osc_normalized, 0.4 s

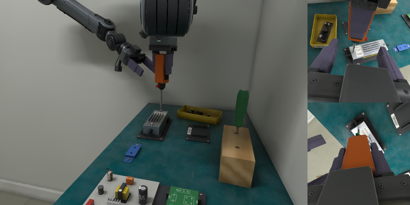R 258 86 206, 0 -1 -100, 34 -94 0, 46. L 229 146 200, 29 -81 -50, -94 -34 0, 80. Base. Camera -185 -580 326, 50 81 -30, 86 -52 2

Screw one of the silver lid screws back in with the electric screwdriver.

[-0.001, -0.001, -0.003, 0.000, 0.000, 0.000, 0.23, 0.000, 0.000, 0.000, 0.000, 0.000, 0.000, -0.70, 0.000, 0.000, 0.000]
